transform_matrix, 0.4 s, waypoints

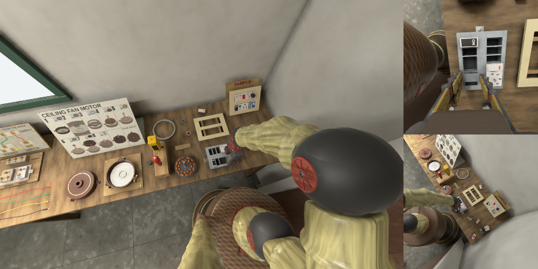R 323 157 69, 0 0 -100, 84 55 0, 43. Camera 30 214 915, 40 15 -91, 35 -94 0
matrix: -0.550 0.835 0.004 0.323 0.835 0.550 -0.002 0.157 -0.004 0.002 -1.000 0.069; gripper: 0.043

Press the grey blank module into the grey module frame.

matrix: -0.550 0.835 0.005 0.323 0.835 0.550 -0.002 0.157 -0.005 0.003 -1.000 0.063; gripper: 0.034
